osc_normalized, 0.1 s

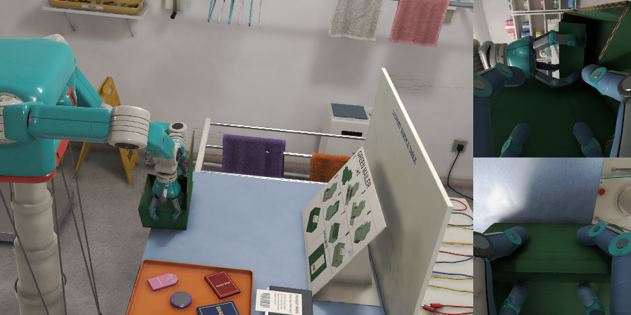R 433 -115 49, 2 3 -100, -67 74 1, 70, tips 0 -38 124, 38 0 123, 0 45 122, -42 0 122. L 440 57 103, -7 -99 -8, -68 10 -73, 71, tips 0 44 123, 41 0 123, 0 -41 122, -39 0 122. Base. Camera 481 -1591 1087, 9 87 -49, 99 -5 9

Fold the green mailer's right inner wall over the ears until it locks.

[0.007, -0.002, -0.006, -0.002, -0.055, -0.009, 0.14, 0.000, 0.056, -0.019, -0.074, 0.000, -0.031, 0.000, -0.081, -0.027, 0.076, 0.000, -0.029, 0.000, 0.000, 0.000, 0.000, 0.000, 0.000, 0.43, 0.000, 0.000, 0.000, 0.027, 0.000, 0.008, 0.000, -0.020, 0.015, -0.024, 0.000, 0.013, 0.000, 0.000, 0.000]
